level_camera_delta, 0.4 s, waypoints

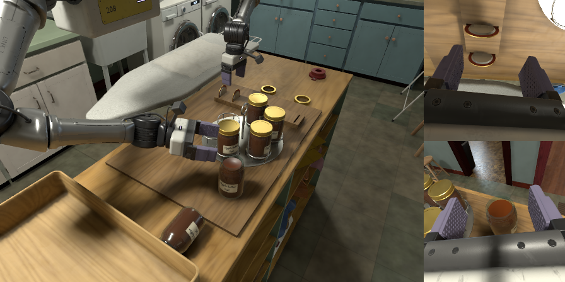R 4 466 580, 99 15 -7, -7 0 -100, 87. L 86 519 1054, 0 100 0, -63 0 -78, 79. Base. Camera 658, 0 62 78, 100 0 0

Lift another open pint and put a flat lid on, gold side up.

R500500500 L503539526500489500500
